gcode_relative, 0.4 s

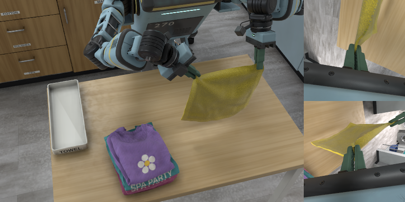R 607 -86 1082, 0 71 -71, -1 71 71, 4. L 607 142 1075, 42 0 -91, -91 0 -42, 3. Base. Camera 1327 -414 1828, -64 16 -75, 24 97 1

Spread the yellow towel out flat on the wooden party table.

T1 G91 G1 X10.2 Y-0.2 Z-6.7 A0.0 B0.0 C0.0 S1.2
T2 G91 G1 X9.4 Y0.6 Z-5.1 A0.0 B0.0 C0.0 S1.8
